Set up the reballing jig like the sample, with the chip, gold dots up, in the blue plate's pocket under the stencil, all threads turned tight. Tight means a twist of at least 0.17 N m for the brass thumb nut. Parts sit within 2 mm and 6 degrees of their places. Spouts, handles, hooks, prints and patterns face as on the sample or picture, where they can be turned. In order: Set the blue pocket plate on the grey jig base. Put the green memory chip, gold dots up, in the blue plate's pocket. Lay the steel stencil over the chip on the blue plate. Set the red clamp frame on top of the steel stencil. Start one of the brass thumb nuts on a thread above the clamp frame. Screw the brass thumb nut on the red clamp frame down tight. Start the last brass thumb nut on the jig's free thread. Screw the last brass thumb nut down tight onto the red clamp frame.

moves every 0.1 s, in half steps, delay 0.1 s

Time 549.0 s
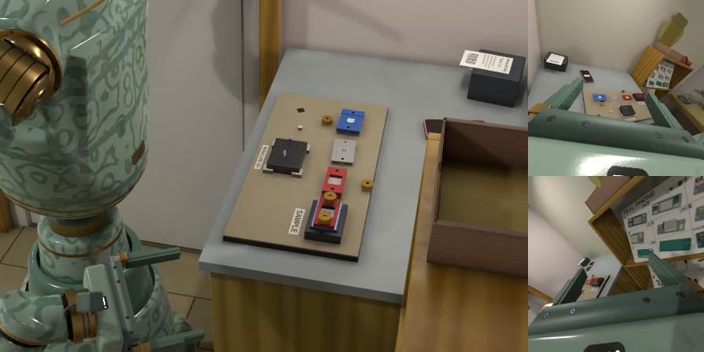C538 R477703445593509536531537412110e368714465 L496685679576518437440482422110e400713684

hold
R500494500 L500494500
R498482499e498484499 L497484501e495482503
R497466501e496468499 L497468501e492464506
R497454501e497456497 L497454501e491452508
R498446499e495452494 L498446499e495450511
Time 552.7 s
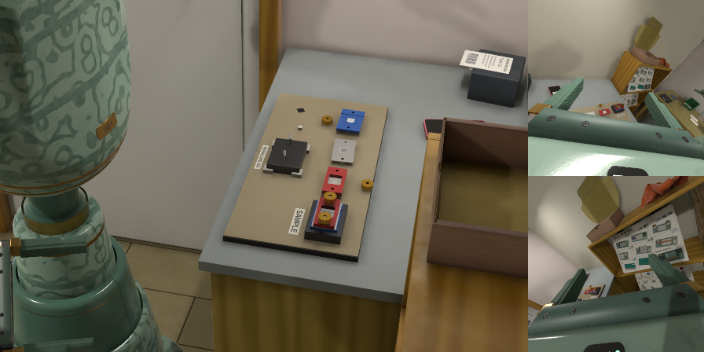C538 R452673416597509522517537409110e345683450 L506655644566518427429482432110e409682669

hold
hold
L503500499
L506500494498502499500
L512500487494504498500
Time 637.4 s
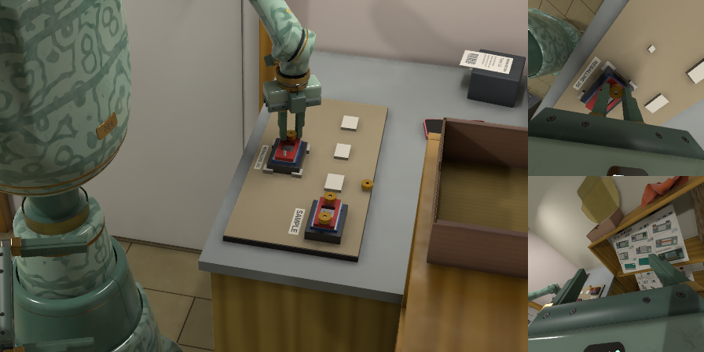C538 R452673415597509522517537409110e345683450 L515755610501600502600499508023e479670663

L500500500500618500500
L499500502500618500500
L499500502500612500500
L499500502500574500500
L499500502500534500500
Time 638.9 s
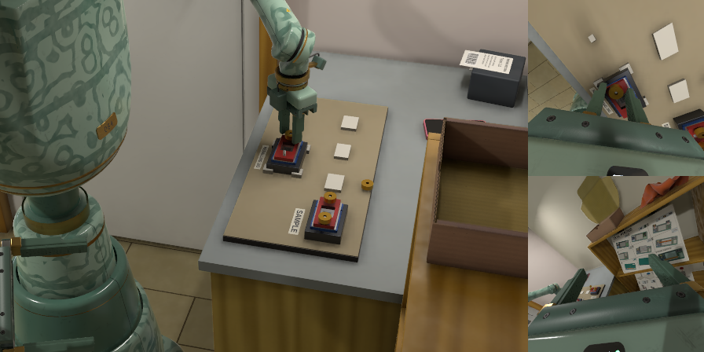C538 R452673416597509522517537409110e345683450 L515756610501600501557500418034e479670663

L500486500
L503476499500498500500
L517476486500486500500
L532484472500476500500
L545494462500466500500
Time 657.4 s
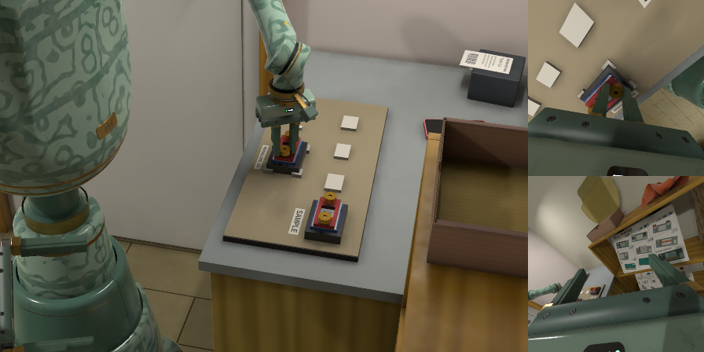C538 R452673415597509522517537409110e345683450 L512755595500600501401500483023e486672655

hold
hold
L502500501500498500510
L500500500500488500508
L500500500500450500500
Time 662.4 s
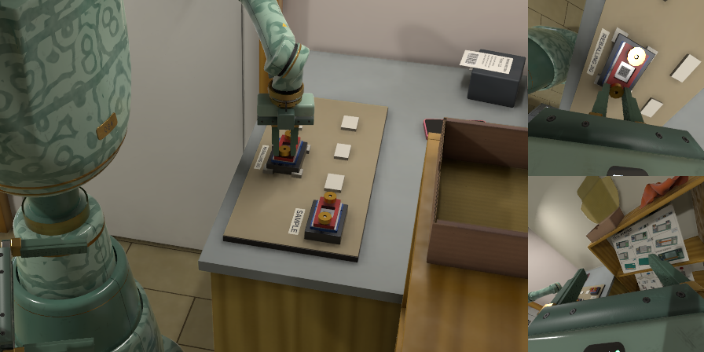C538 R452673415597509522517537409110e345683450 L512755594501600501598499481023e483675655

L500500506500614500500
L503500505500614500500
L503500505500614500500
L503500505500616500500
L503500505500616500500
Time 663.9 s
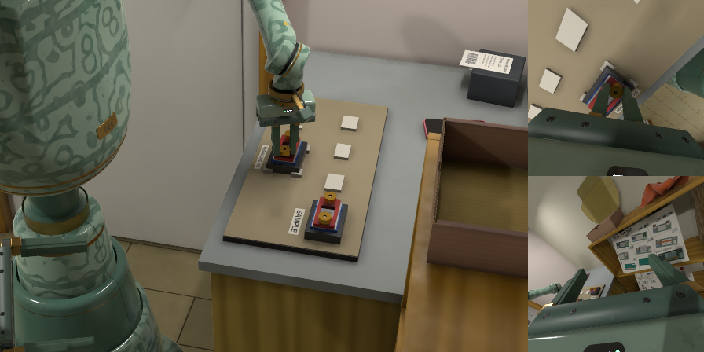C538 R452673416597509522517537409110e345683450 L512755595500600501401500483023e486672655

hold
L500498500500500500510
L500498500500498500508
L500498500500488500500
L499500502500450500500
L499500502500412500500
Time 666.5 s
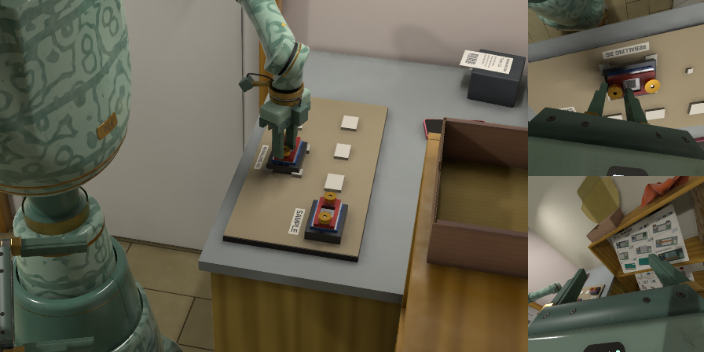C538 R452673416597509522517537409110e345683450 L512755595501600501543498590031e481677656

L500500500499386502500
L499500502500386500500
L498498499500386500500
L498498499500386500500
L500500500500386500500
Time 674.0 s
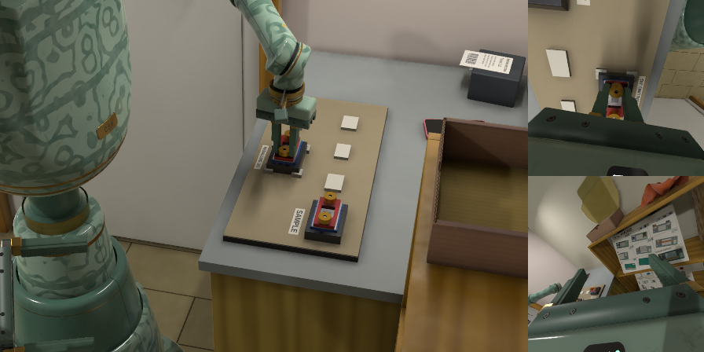C538 R452673415597509522517537409110e345683450 L512755595500600501411500546023e480680656

L497500501500612500500
L497500501500618500500
L497500501500618500500
L497500503500616500500
L497500503500616500500
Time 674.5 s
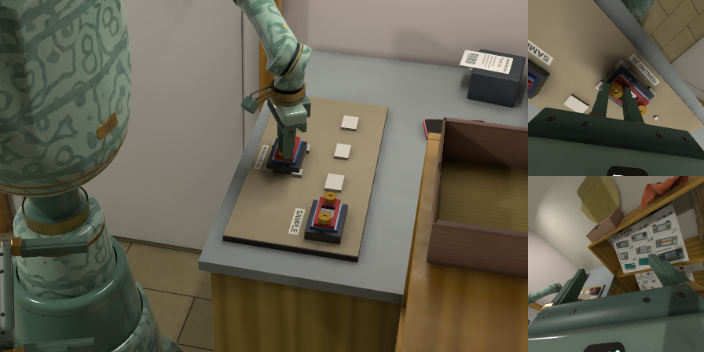C538 R452673415597509522517537409110e345683450 L512755595500600502500498600023e481678655

L496500505500618500500
L496500505498618499500
L496500505500618500500
L496500505500618500500
L498502508500618500500
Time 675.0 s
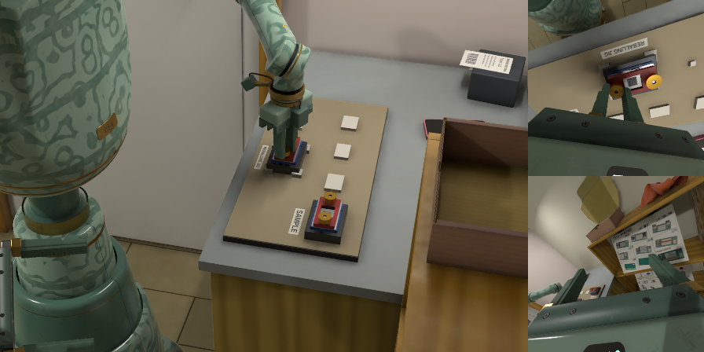C538 R452673415597509522517537409110e345683450 L512755594501600501580498559023e482677655

L498502508500616500500
L500502508500616500500
L500502508500618500500
L500500508500618500500
L501502509500616500500
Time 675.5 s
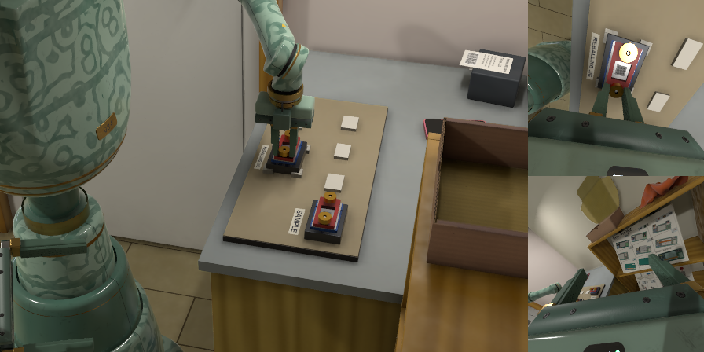C538 R452673415597509522517537409110e345683450 L512755594501600501588499453023e483675655

L501502509500616500500
L501500509500616500500
L504500508500618500500
L504500508500618500500
L505500506500616500500
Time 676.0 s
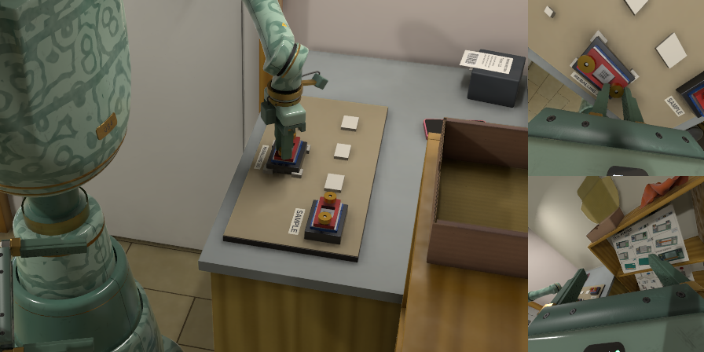C538 R452673415597509522517537409110e345683450 L511755595501600500515500401023e484674656

L505500506500616500500
L505500506500616500500
L503500503500618500500
L503500503500618500500
L503500503500616500500
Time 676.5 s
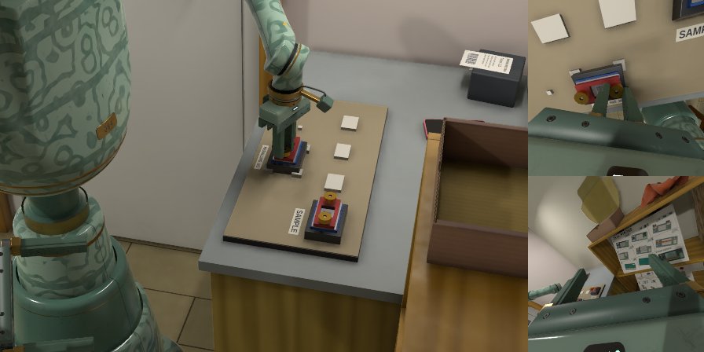C538 R452673416597509522517537409110e345683450 L512755595500600501417501444023e485673656

L501500503500608500500
L502500501500570500500
L502500501500528500500
hold
hold
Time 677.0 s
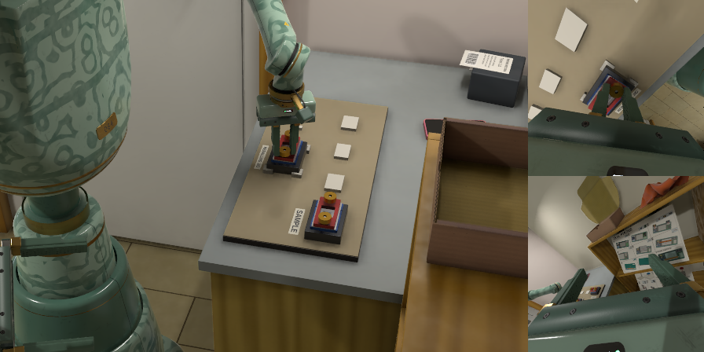C538 R452673416597509522517537409110e345683450 L512755595500600501402500482023e486672655

L500500500500498500510
L499500502500490500508
L499500502500454500500
L500500500500416500500
L500500500500396500500
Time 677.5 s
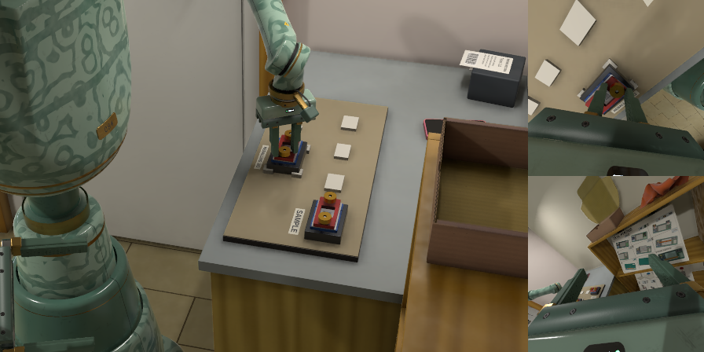C538 R452673416597509522517537409110e345683450 L512756595500600501412501453031e485672656

L500500500500392500500
L500500500500392500500
L498500499500392500500
L498500499500392500500
L500498500500392500500
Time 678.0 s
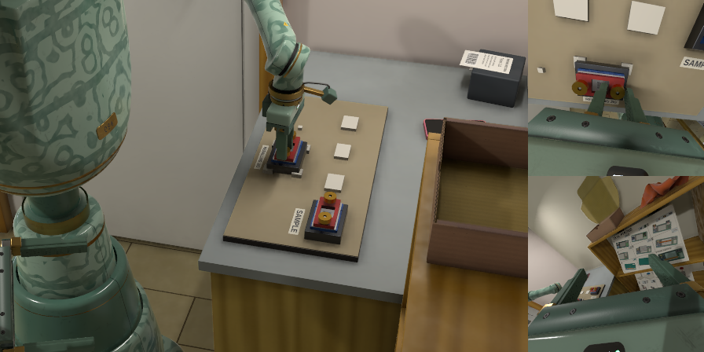C538 R452673416597509522517537409110e345683450 L512756595501600500488500401031e484673656

L500498500500392500500
L499500502502392501500
L499500502502392501500
L500500500500392500500
L498500499500392500500
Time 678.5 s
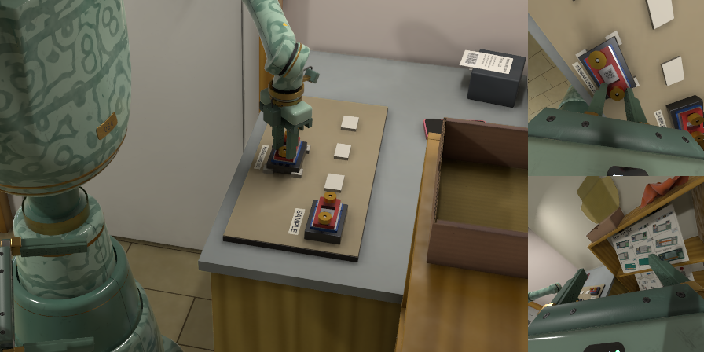C538 R452673416597509522517537409110e345683450 L512756596501600501581500442031e483675656

L498500499500392500500
L500500500500392500500
L500500500500398500483
L500500500500432500500
L500498500500476500500
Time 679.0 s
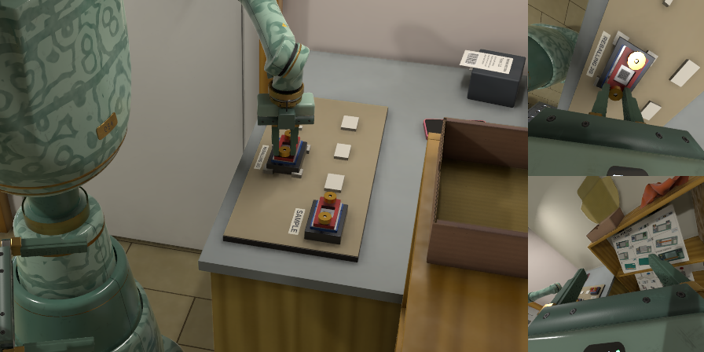C538 R452673416597509522517537409110e345683450 L512756596501600501599499514023e482676656

L500498500500530500500
L500498500500570500500
L500498500500590500500
L500498500500594500500
L498498499500594500500
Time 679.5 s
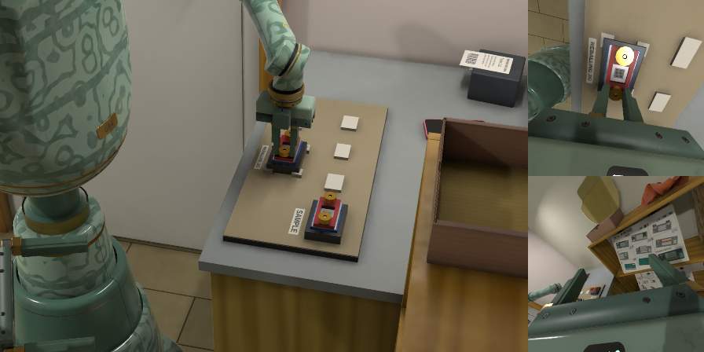C538 R452673416597509522517537409110e345683450 L512756595501600501592500460023e483675656

L498498499500594500500
L497498501500594500500
L496498501500592500500
L496498501500592500500
L495498503500588500500
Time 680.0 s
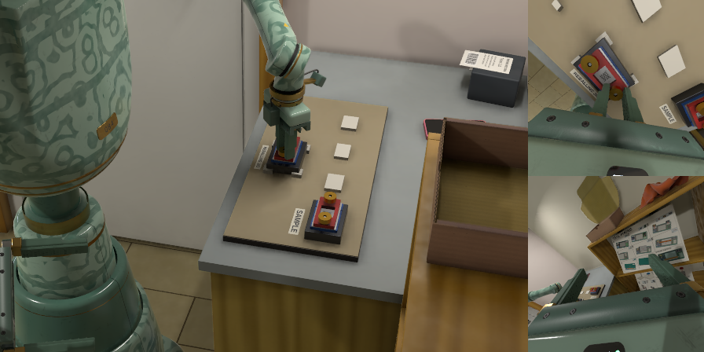C538 R452673415597509522517537409110e345683450 L513756595501600501525501403023e484674655

L495498503500558500500
hold
hold
hold
L494498505500504500511
hold
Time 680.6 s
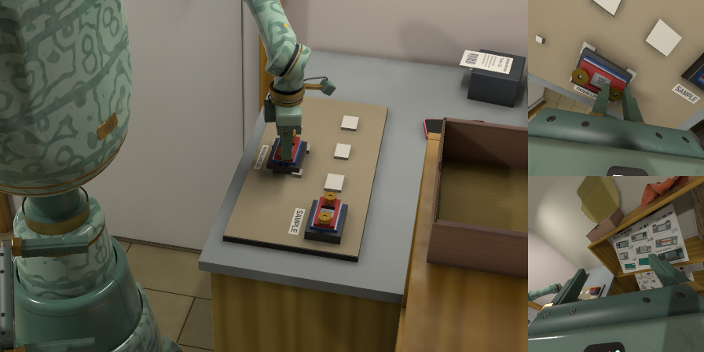C538 R452673415597509522517537409110e345683450 L513756595501600501508501400026e484674655

hold
hold
hold
hold
hold
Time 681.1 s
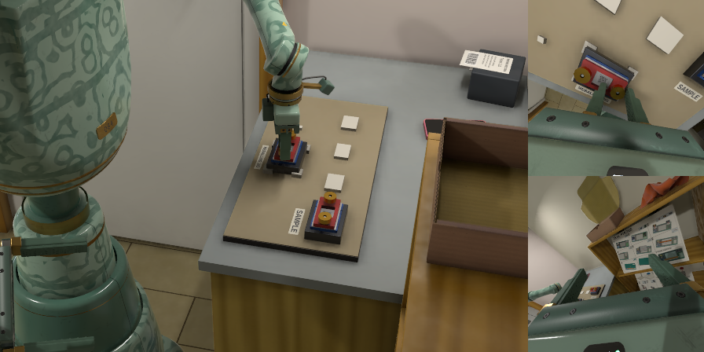C538 R452673415597509522517537409110e345683450 L512756595501600501507501400034e484674656

L500492500
L500480500
L496462499
L489446496
L478436491
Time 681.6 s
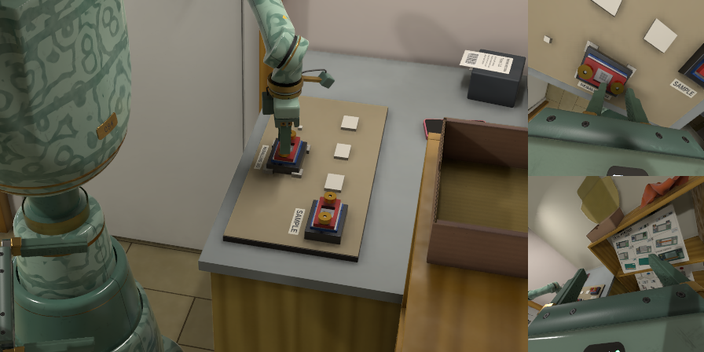C538 R452673416597509522517537409110e345683450 L511749595501600501507501400034e485670658

L466434487
L461440484
L463450484
L472466489
L481478494
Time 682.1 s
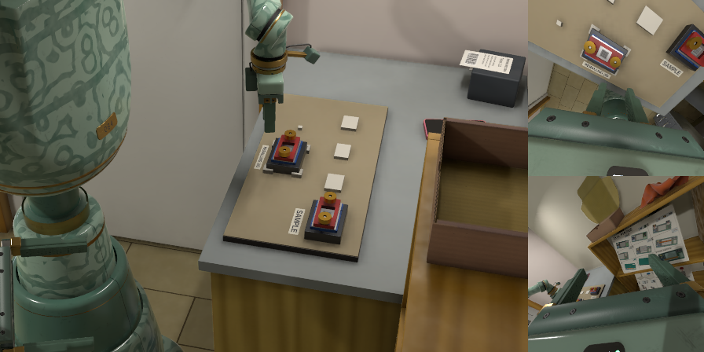C538 R452673415597509522517537409110e345683450 L503735591502600501507500400034e486666660

hold
hold
L500500500
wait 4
L501500498
hold
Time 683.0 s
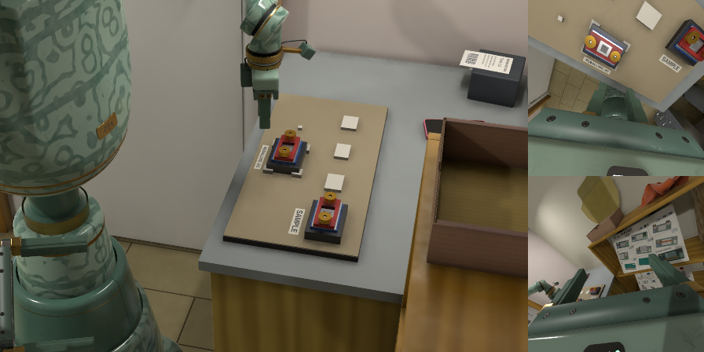C538 R452673416597509522517537409110e345683450 L502733591501600501507501400034e486665660

hold
hold
hold
hold
hold
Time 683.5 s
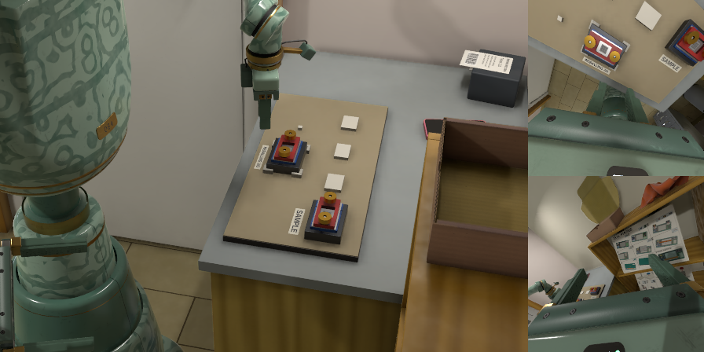C538 R452673416597509522517537409110e345683450 L502733591501600501507501400034e486665659

hold
hold
hold
hold
hold
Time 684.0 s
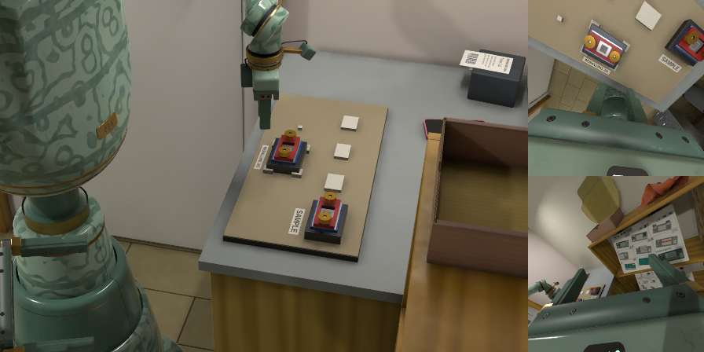C538 R452673416597509522517537409110e345683450 L502733591501600501507501400034e486665659

done
